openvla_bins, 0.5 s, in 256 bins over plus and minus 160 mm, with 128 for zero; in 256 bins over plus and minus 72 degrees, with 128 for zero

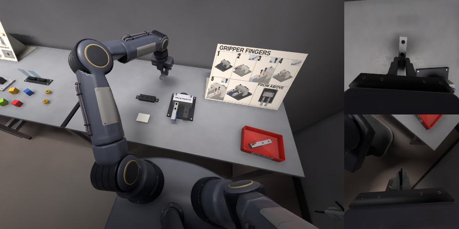R 442 270 358, 1 53 85, 89 -38 23, 4. L -45 -252 785, 7 31 95, 94 31 -17, 20. Base. Head 13 58. Camera 645, 0 -52 -85

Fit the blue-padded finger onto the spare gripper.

128 128 128 128 128 128 0 167 195 71 129 122 125 0 128 128 128 128 128
